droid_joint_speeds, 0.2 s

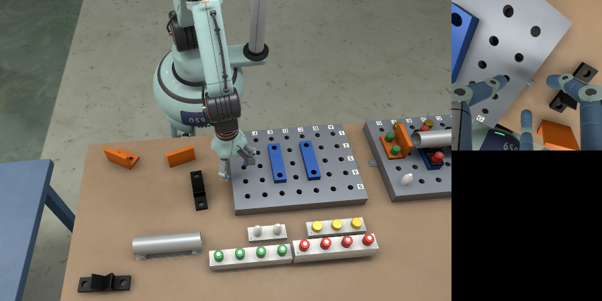R joints -9 15 132 6 25 92, 334 74 96, 0 7 -100, 3 -100 -7, 62, tips 0 -39 147, 34 19 147, -34 19 147. Torso joints 282. Base. Camera 909 19 961, -59 4 -81, 11 99 -3

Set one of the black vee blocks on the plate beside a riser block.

[0.65, 0.10, -0.07, 0.10, 0.02, -0.89, 0.56, 0.000, 0.000, 0.000, 0.000, 0.000, 0.000, 0.000, 0.000, 0.000, 0.000, 0.000, 0.000, 0.00]
